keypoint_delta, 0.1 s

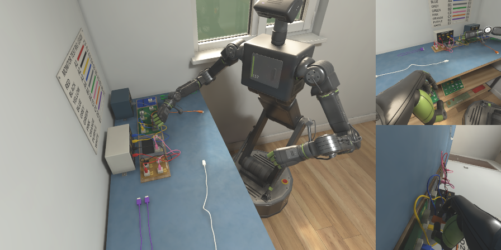R -286 848 1021, -86 45 -22, 20 -9 -97, 4, tips 18 33 107, 18 59 109, 7 45 63, -10 43 56, -22 42 50. L 312 762 650, -7 86 50, 99 0 13, 15, tips 17 -26 107, 17 -68 108, 7 -44 74, -10 -40 66, -21 -39 60. Base. Camera 898, -6 65 76, 100 9 0

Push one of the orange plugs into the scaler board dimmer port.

R500503499502500496500501505t501512494i502488494m500500500r499500499l501499501 L500500500505500501496500499t500500500i500500500m500500499r500500500l500500500 B500500500
